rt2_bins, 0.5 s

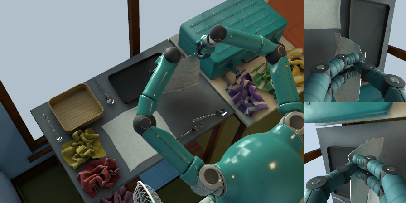R 629 -128 1039, 36 0 -93, -93 -1 -36, 0, tips 0 -5 145, 12 4 147, -12 4 147. L 631 104 1042, 37 0 -93, 93 1 37, 0, tips 0 6 145, 12 -2 147, -12 -2 147. Base. Camera -211 707 2466, 43 -29 -85, -53 -85 2

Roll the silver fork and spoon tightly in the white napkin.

0 147 126 159 128 101 123 255 128 128 128 128 128 128 128 128 128 147 127 159 128 101 124 255 128 128 128 128 128 128 128 128 128 128 128 128
